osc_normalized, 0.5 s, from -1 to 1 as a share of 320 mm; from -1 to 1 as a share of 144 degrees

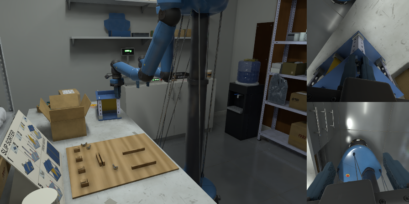R 260 -442 187, 0 0 -100, -78 -62 0, 94. L 426 -145 180, 0 0 -100, 58 82 0, 12. Base. Camera 146 1368 573, 1 -96 -28, -100 -1 0

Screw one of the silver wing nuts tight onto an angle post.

[0.000, 0.000, 0.000, 0.000, 0.000, 0.000, -1.00, 0.000, 0.000, 0.000, 0.000, 0.000, -0.003, 0.08, 0.000, 0.000, 0.000]
